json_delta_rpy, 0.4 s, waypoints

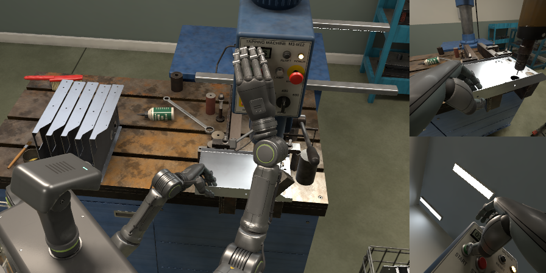R 672 131 709, 57 79 23, -40 3 91, 69, tips 19 12 148, 25 99 149, 5 100 149, -15 100 145, -33 103 130. L 655 228 142, 47 -30 -83, -71 -69 -14, 24, tips 18 -34 148, 25 -76 149, 5 -76 149, -15 -78 145, -33 -79 130. Camera -101 -630 1400, 48 57 -66, 77 -63 1

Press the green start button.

{"right": {"position": {"x": -3.0, "y": -2.1, "z": 0.2}, "rotation": {"roll": 0.3, "pitch": -0.7, "yaw": 0.1}, "grip": 0.64, "thumb": {"thumb_x": -6.0, "thumb_y": -3.9, "thumb_z": 0.1}, "index": {"index_x": 0.0, "index_y": 0.2, "index_z": 0.0}, "ring": {"ring_x": 0.0, "ring_y": -0.5, "ring_z": 0.0}}, "left": {"position": {"x": 0.8, "y": 0.5, "z": -0.9}, "rotation": {"roll": -0.1, "pitch": 0.1, "yaw": 0.0}, "grip": 0.17, "thumb": {"thumb_x": 0.0, "thumb_y": -4.0, "thumb_z": 0.0}, "index": {"index_x": 0.0, "index_y": 4.0, "index_z": 0.0}, "middle": {"middle_x": -1.0, "middle_y": 4.0, "middle_z": 0.0}, "ring": {"ring_x": 0.0, "ring_y": 4.0, "ring_z": 0.0}, "little": {"little_x": 0.0, "little_y": 4.0, "little_z": 0.0}}}
